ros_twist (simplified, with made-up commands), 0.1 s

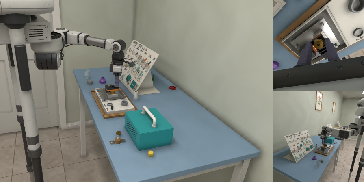R 629 54 947, 0 1 -100, -54 -84 -1, 31. Base. Camera 13 -1093 1490, 50 76 -41, 85 -52 7

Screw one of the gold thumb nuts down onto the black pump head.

twist: {linear: {x: 0.000, y: 0.000, z: 0.000}, angular: {x: 0.00, y: 0.00, z: 0.96}}
gripper: {position: 0.031}
cmd_vel: {linear: {x: 0.000, y: 0.000}, angular: {z: 0.00}}
